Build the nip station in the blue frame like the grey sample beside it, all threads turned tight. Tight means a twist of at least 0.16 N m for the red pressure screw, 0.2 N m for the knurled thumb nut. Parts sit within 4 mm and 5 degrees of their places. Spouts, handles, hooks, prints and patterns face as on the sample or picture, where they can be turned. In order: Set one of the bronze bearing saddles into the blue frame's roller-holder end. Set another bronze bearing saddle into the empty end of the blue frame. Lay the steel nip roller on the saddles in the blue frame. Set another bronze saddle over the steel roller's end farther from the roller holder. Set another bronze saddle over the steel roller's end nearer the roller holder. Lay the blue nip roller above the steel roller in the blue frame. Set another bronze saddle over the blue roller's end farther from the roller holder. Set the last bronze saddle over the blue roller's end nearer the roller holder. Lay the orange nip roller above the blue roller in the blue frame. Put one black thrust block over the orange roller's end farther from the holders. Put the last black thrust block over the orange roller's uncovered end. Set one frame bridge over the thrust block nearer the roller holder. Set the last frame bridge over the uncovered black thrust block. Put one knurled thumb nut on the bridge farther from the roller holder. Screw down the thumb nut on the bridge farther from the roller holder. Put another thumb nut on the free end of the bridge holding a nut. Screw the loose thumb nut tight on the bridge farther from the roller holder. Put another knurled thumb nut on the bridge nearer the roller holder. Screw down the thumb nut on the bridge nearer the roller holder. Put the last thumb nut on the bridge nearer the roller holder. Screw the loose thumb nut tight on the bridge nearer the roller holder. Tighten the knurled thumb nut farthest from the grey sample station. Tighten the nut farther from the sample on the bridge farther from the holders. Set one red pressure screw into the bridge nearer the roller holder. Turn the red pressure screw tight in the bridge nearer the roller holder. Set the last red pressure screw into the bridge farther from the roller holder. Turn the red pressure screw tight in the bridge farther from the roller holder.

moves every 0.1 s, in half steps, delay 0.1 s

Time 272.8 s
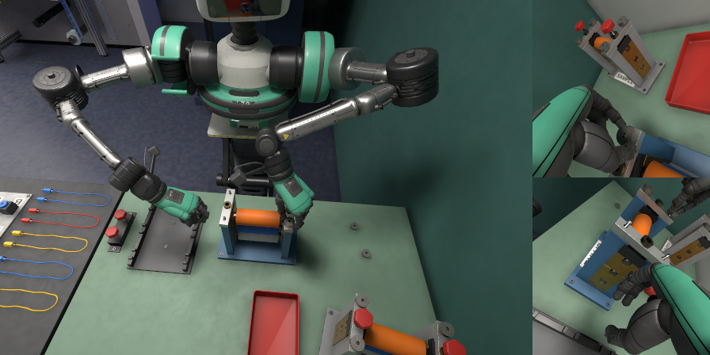C552 R448674349500600500600500490034t515522624i524571625m506571625r490540566l479539560e367611406 L516659337500600500438500578011t517471624i515435625m506455563r490457556l478458551e579582379

L500498500499604502500t499490498i501509498e573496571
L500496500499604502500t499489497i502510498
L500498500499604502500e564526563
L500498500499594502500t499491498i502509498e539504550
